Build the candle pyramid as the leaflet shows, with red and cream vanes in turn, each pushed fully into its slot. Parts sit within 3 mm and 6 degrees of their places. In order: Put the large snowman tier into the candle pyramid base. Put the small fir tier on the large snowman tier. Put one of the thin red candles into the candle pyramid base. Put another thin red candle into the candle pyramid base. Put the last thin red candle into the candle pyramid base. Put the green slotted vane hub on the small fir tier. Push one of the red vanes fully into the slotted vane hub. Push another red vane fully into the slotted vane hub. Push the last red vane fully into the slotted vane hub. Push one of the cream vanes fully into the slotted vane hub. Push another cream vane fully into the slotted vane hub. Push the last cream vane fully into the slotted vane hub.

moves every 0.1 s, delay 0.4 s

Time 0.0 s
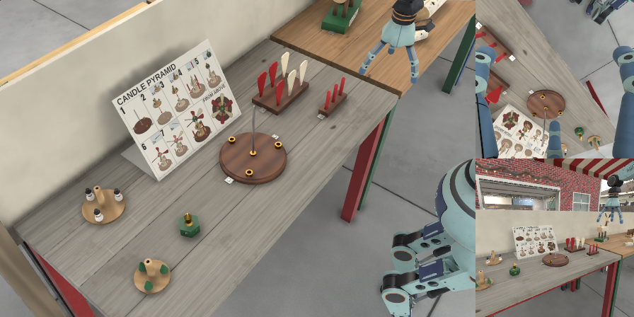C548 R607700520501600500471500404142t500418647i571541647m429541647e667615461

hold
B502501500
B507505500
B514510499
B522515498
B529520498
B535524498
B540528497
B544531497
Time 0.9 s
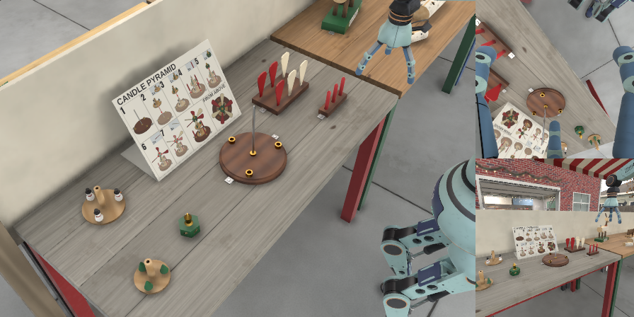C548 R604700519500600500471500404142t500418647i571541647m429541647e664615460

B548534497
B550534497
B553536496
B553536497
B554537497
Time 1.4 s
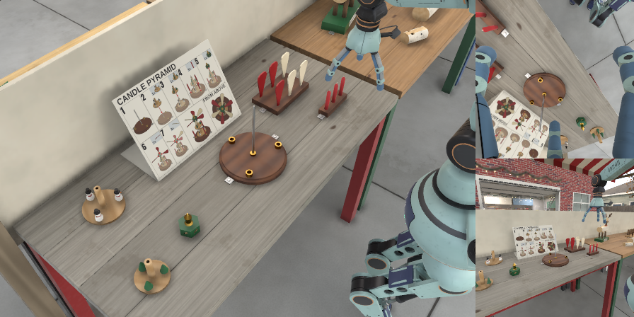C548 R582700512500600500470500405142t500418647i571541647m429541647e641615453

B552536497
B550535496
B546532497
B542529497
B537526497
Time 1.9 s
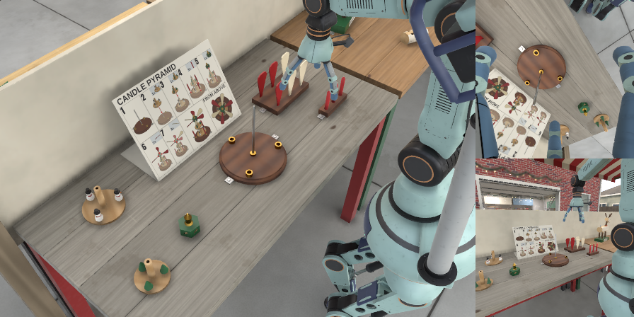C548 R546700502501600500468500405142t500418647i571541647m429541647e608615443

B531522498
B525517499
B519513499
B512508499
hold
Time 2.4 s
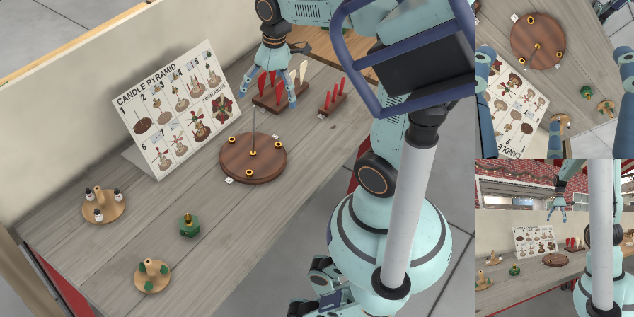C548 R519700495501600500467500406142t500418647i571541647m429541647e580615435

hold
hold
R489505497500502501500t500512500i490494500m510494500 B501500500
R473512493500504501500
R460518490499506501500t500511499i491495499m509495499
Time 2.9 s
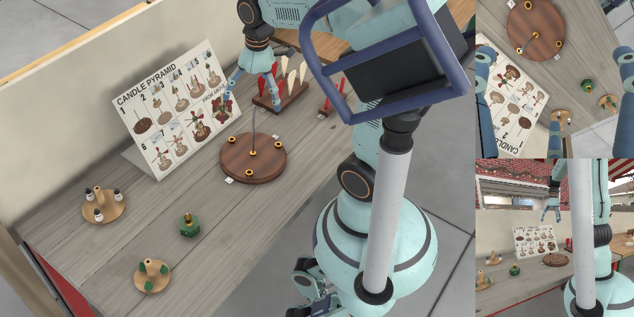C548 R510700492501600500467500406142t500418647i571541647m429541647e569615432

R455521488499508502500t500507499i491495499m509495499
R454522487499508503500t500506500i490495500m510495500
R452522487499509503500t500505500i490494500m510494500
R450523487499510503500t500506500i489494500m511494500
R451522487499510503500t500507500i490494500m510494500
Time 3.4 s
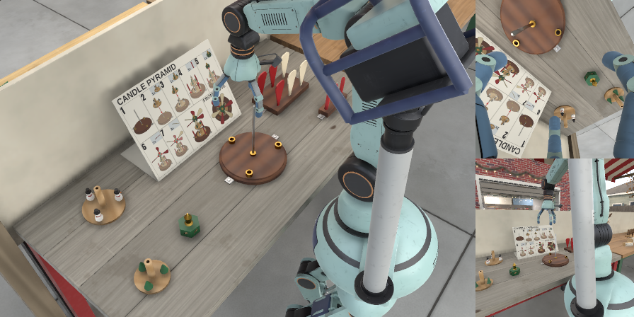C548 R498706490500600499460499408122t500431647i560534647m440534647e565616436

R451522487499510504500t500508500i490494500m510494500
R451522487499510504500t500508500i490494500m510494500
R451522487499510504500t500509500i490494500m510494500
R451522487499510504500t500509500i490494500m510494500
R450522487499511504500t500510500i490494500m510494500
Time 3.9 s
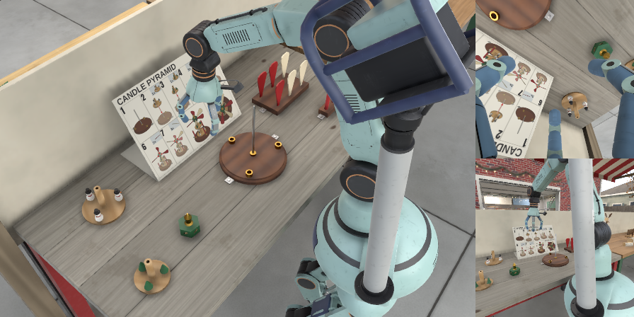C548 R475717483496600498447497416095t500440646i546527647m454527647e548621445

R450522487499511503500t500512500i490494500m510494500
R450522486499511503500t500512500i495497500m505497500
R450522487499511504500t500512500i496498500m504498500
R451522487499511504500t500505500i499499500
R451522487499511504500t500505499i490494497m510494497
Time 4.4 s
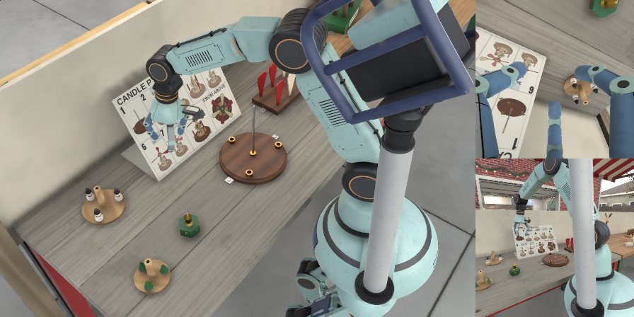C548 R446730475490599498430492429060t500455647i530517647m470517647e529631449

R451522488499511504500t500504500i499499500m501499500
R450522488499511504500t500507498i493496497m507496497
R450522487499511504500t500514496i487492494m513492494
R452522487499510504500t500501501i503502501m497502501
R461521490500509503500t500497502
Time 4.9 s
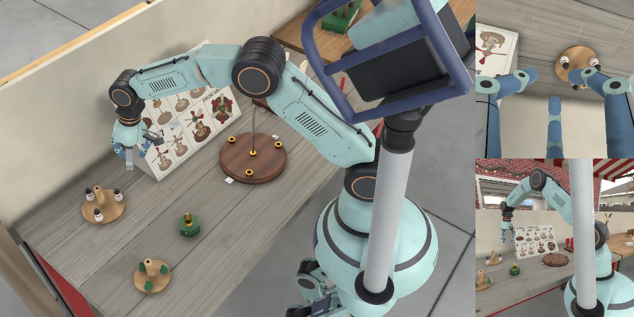C548 R422741469486599499419488443042t500468646i524514646m477514646e510647449

R472518494500509503500
R485510497
hold
hold
hold
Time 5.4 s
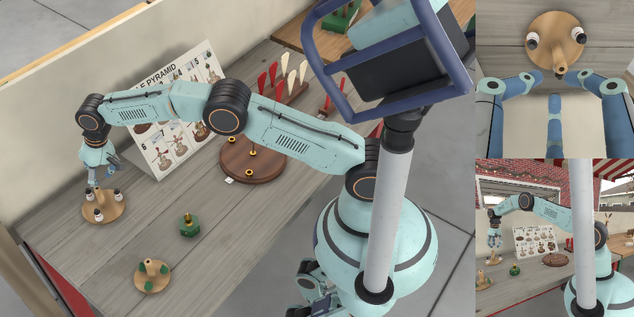C548 R395754462481598502409483461034t500474646i521512646m479512646e493673447

R501513497499500500500
R502526495t500505500i496498500m504498500
R502531496
R501525499t500505500i496498500m504498500
R501515500t500505500i496498500m504498500
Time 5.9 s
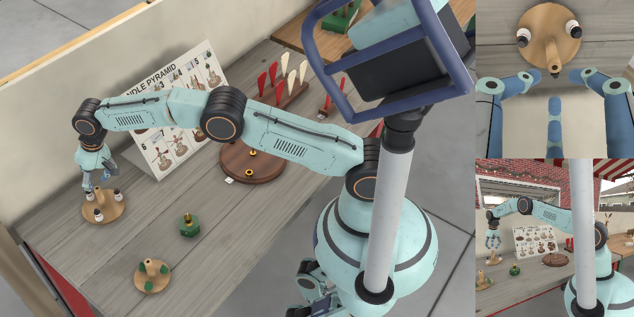C548 R393755461479598502409481464039t500472647i524514646m476514646e491678447

Rt500505500i496498500m504498500
R500500500t500505500i496498500m504497500
Rt500505500i496497500m504497500
Rt500505500i496497500m504497500
Rt500499500i496497500m504498500
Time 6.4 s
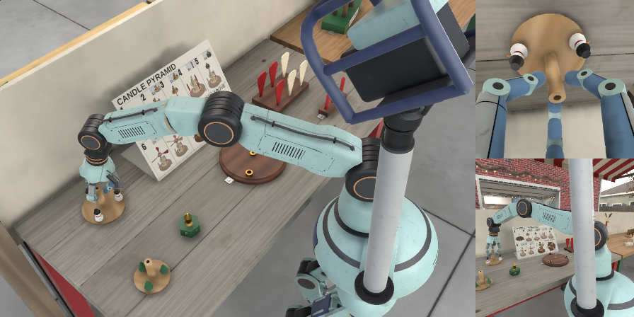C548 R394768460479598501409481464027t500479647i519511647m481511647e489681446

Rt500498500i500500499m505498500
Rt500504498i496498498m503498498
Rt500509497i491495495m508495495
Rt500510496i489494495m509495494
R501498500
R503488501m510495495
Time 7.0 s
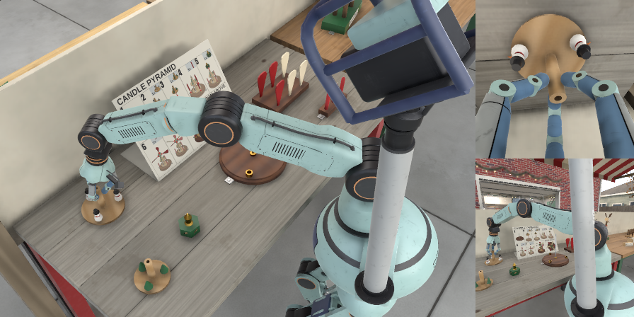C548 R394768460479598501409481464018t500483647i515508647m486508647e489682446

R508478504
R518471509m509495495
R529468513500500499500i489495495m510495495
R536468516t500508497i487495494m512494494
R538470517t500509496i485494492m513494493
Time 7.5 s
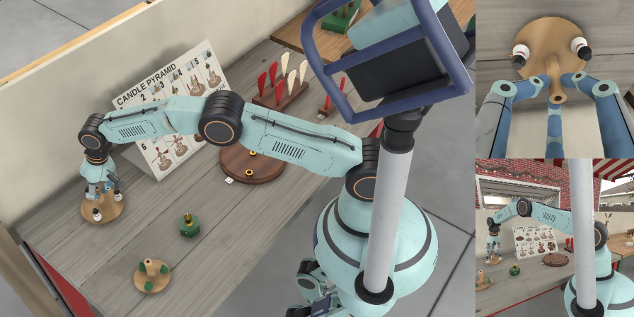C548 R394766460479598501409481464014t500486646i514508646m487507646e490680446

R539471518500500499500i484493492m514494493
R540473518i484492491m514495493
R541473518500500498500
R541473519i485492492m514496493
R541474519
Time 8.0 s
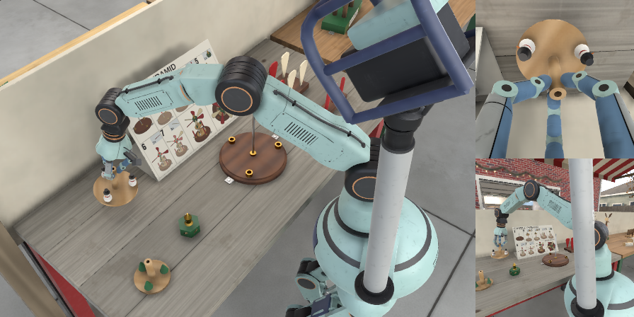C548 R408752466480598501409481464013t500487646i515508647m487506646e502657449

R542475518
R542475518
R542476519500500498500m515497493
R542477519
R542477519
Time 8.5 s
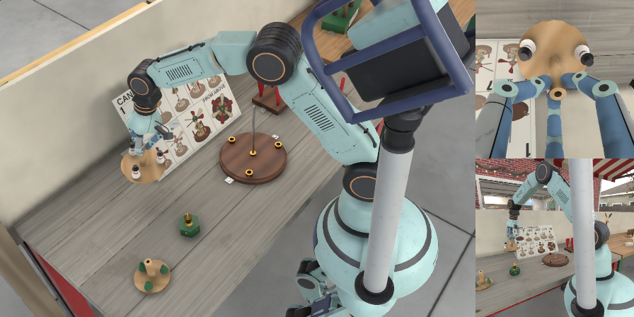C548 R432735477481598501408482464013t500488646i514509647m487506646e520638451

R543477519
R543478519
R544479519i484493491
R544479519500500498500
R544480519
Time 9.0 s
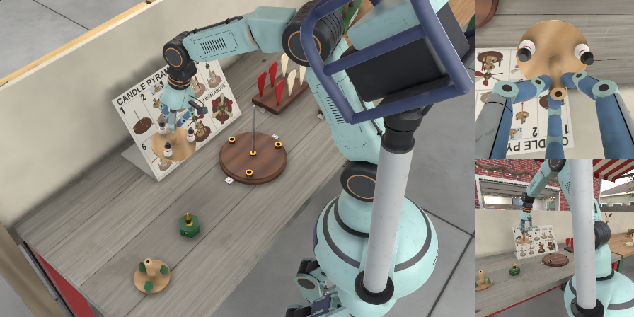C548 R455722487482598501408483464013t500488646i515509647m487507646e538626450

R544482519
R546483520t500507497i483493491m515497493
R545484520
R544487520500500498500
R542492519
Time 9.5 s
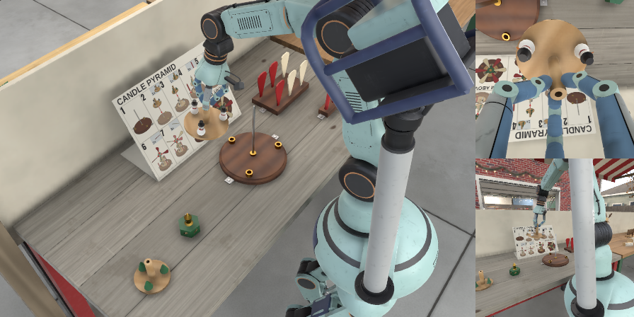C548 R479711497482598501408484464013t500488646i515509647m487507646e554619445

R534500516m515498493
R525506512500500498500
R512506506
hold
hold
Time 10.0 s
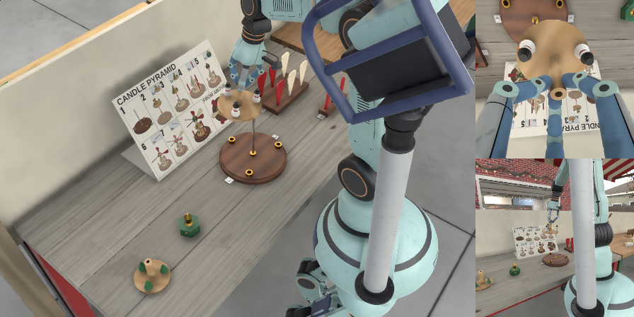C548 R501704506483599500408484464013t500488646i515509647m487508646e563617440

hold
R501499501500500498500
R501499502499500496500
R501499502498500496500
R501499501499500496500
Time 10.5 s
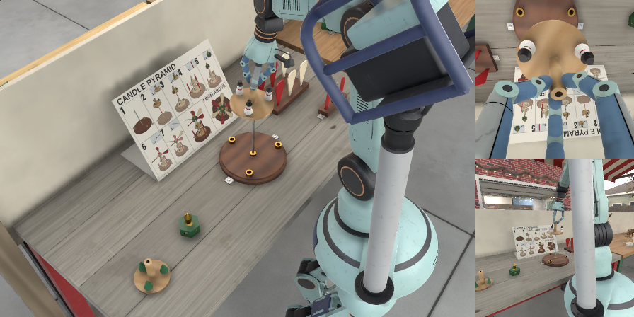C548 R510706510485599500408486464013t500488646i515509647m488508646e563617440

hold
Rt500505497i482493490m514498494
hold
hold
R500504500m515497493
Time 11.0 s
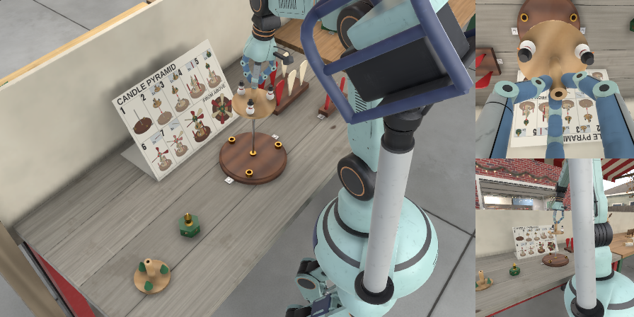C548 R511705511491600498407491464013t500488646i515509647m488508646e562617442

R500508499
R500510499
R500509500
R500505500
hold
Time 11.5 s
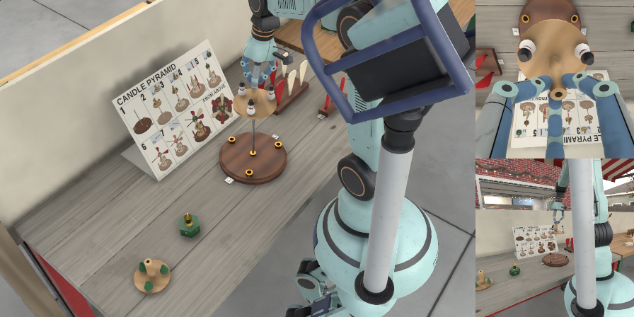C548 R511706511491600499407491464013t500488645i514509647m487508646e562617442

R500500500
hold
R500502500t500504498m513498494
R500513500t500504499i484494492m512499495
R500525501499500500500t500503499i486494492m511499495
R500536501i487494493m510499495
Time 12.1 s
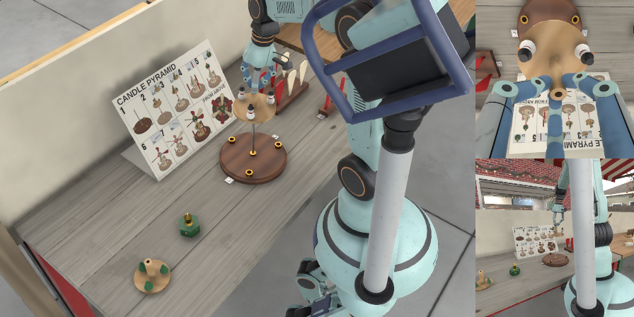C548 R511710511491600499407491464013t500488645i514509647m487508646e561617443

R499541500t500503499m510499496
R500544500t500502499i487495494
R500543500i488495494m509499496
R500543500
R500541500499500501500
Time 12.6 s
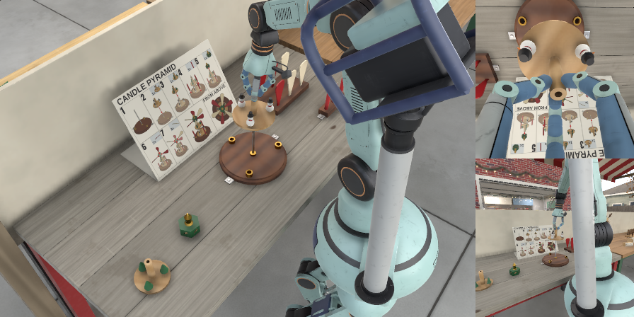C548 R511717511491600498407491464014t500488646i514509646m487508646e559618446

R501528501494500504500
R502513502489500507500
R502507502486500510500
R501507502485499511500
R501507503484499511500m508498497
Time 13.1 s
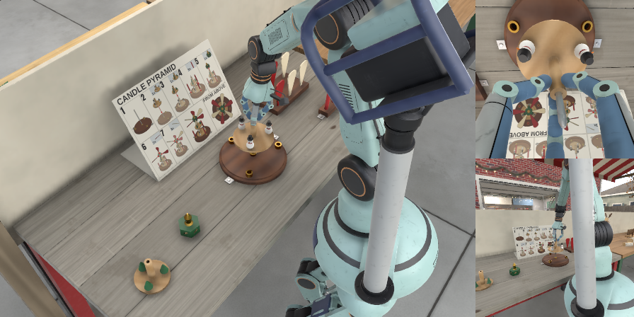C548 R511741511491600497407491464014t500487646i515509646m487508646e551623457

R501507503484499510500
R501507502485499509500m509498496
R501509502487500509500
R501514501491500506500m507497497
R501519500
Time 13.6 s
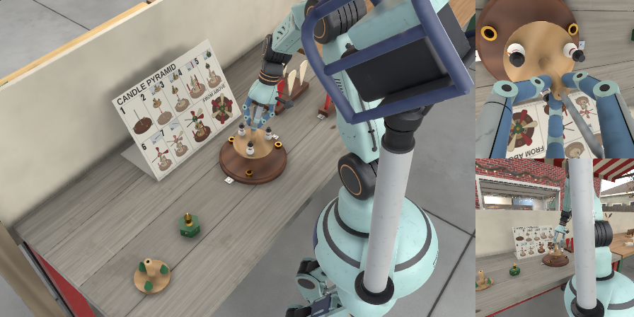C548 R511749511475593472411466469015t500487646i515510647m487509646e550629471

R500521500498500501500
R500519500
R500512500
hold
hold
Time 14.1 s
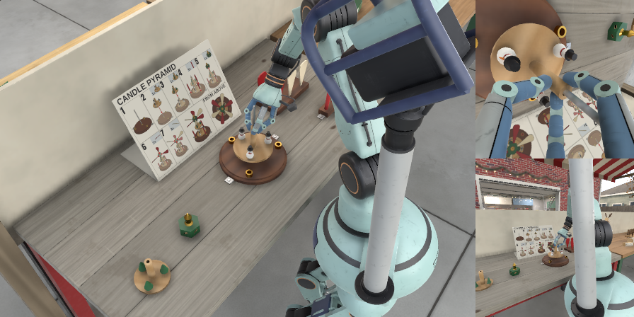C548 R511755511465582455416451476016t500487645i517511648m488510646e549637484

Rt500501500i493496497m503498499
R500500500t500499500i500499500m501500500
Rt500498500i502501500m498501500
Rt500496500i503502500m496502500
Rt500488501i507504499m490505500
Rt500485500i509504498m488505500
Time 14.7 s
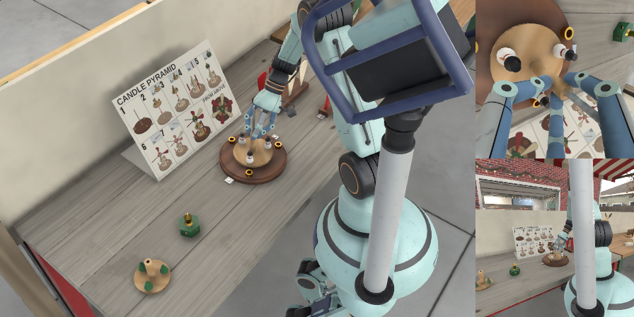C548 R511760511464581455417450477016t500488645i517512648m488510646e548640487

Rt500489501i505502499m491503501
Ri502500499m495501500
R500499500
R500488500
R500473500
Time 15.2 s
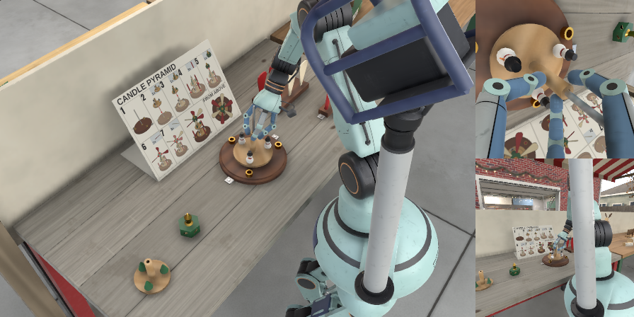C548 R511760511464581455416450477030t500479646i522514648m482513646e548640487

R500459500
R500451500t500501500i499499500m501499500
R500448500t500504499i496497499m503497499
R500447499t500501500i499499500m501499500
R498452494502500497500
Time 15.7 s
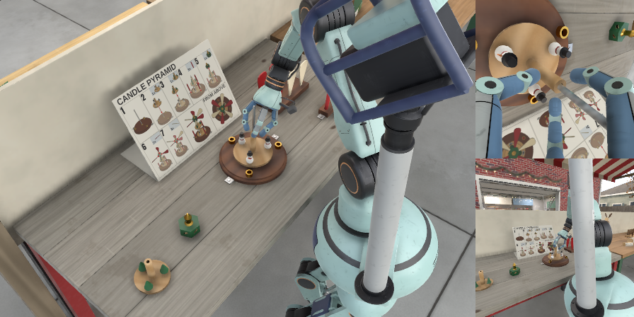C548 R511756511464581455416450477042t500471647i526515646m475515646e549637484

R495458486505500495500
R488468473507500494500t500499500
R484482461508499494500
R479494454508499494500
R477502453507500494500
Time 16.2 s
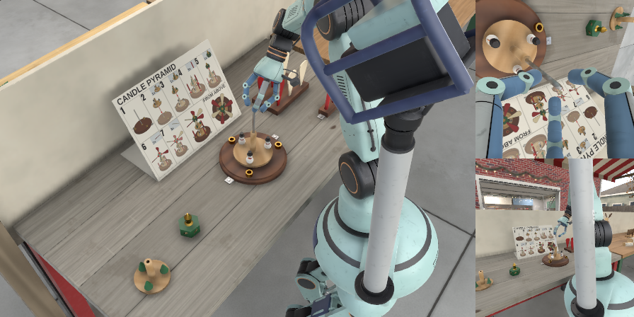C548 R511729511464582456416451477038t500473646i524514646m477513646e555626469

R475508454505500495500
R474511453505500496500
R473513453505500496500
R474514455504500497500
R473515456504500497500
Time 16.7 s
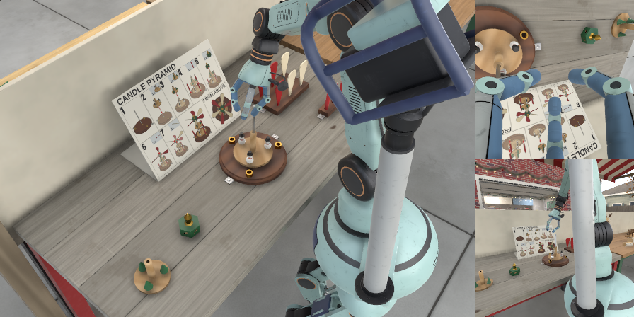C548 R502719491476592469411466470039t500472647i524514646m476514646e559618446

R472516456504500497500
R471517456503500497500
R471517457503500497500
R470518456503500498500
R469518457503500498500
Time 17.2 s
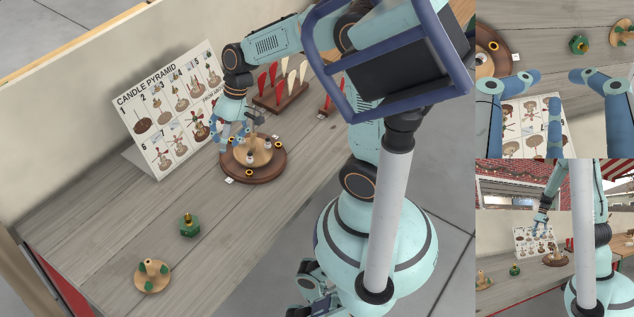C548 R489725468482596477409476467039t500472647i524514646m476514646e559617439

R470518458503500498500
R470518458503500498500
R468519458503500497500
R468519458503500497500
R468519458503500498500
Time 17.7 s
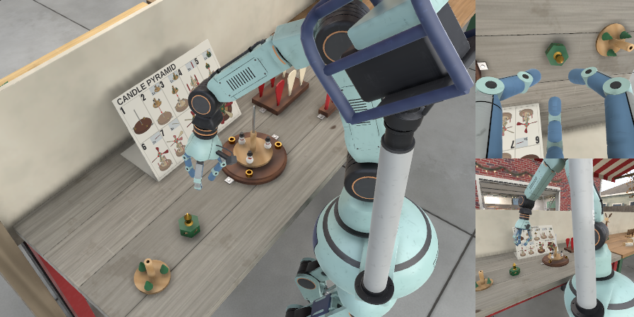C548 R473734445488598485408484465039t500472647i524514646m476514646e547621439

R469518460503500498500
R469519460503500498500
R468520461503500498500
R473519467503500497500
R479517474504500497500
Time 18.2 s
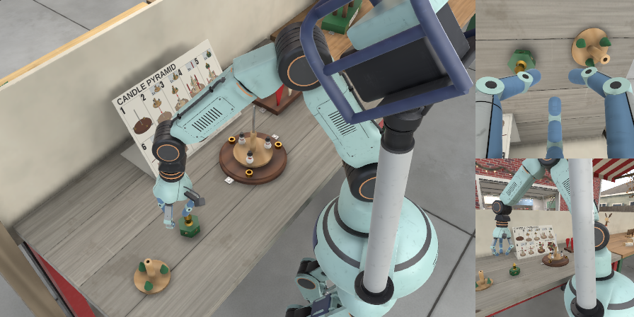C548 R455745420494600493407492464039t500472647i524514646m476514646e528630432

R488510485
hold
R500500500
hold
R500501500
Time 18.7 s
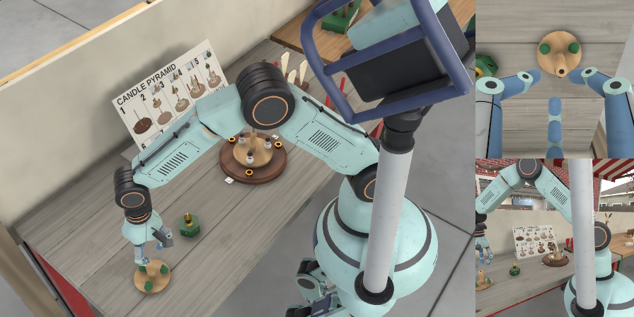C548 R441755403500600499407500464039t500472647i524514646m476514646e510645421

R500511501
R499524502t500503500i497499500m502499500
R499529502t500505500i496498500m503498500
R499526501
R500516500t500505500i496498500m503498500
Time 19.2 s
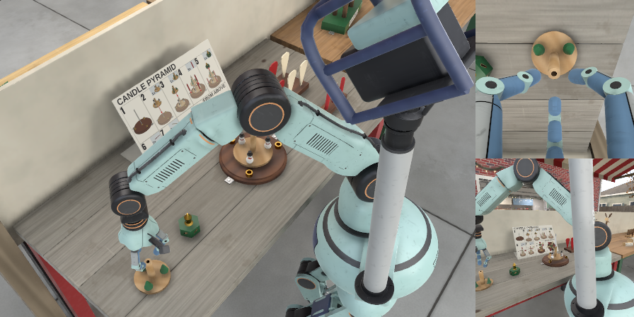C548 R439757400500600500407500464039t500472647i524514646m476514646e509646420

Rt500505500i496498500m503498500
Rt500505500i496498500m503498500
R500500500t500505500i496497500m503498500
Rt500505500i496497500m503498500
Rt500505500i496497500m503498500
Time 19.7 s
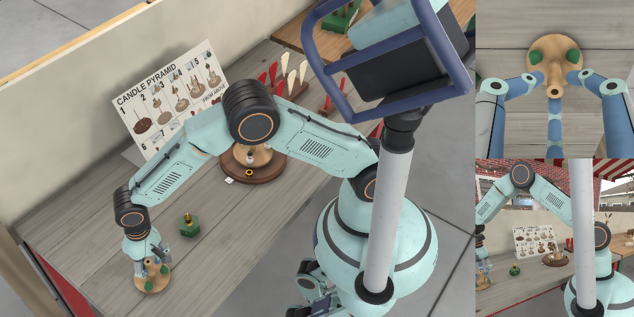C548 R439769401500600500407500464031t500477647i520512646m479512646e504651419

Rt500503500i496497500m504498500
Rt500499500i501500500
Rt500502499i498499499m501500500
Rt500507497i492496496m505497497
Rt500508497i490495495m507496496
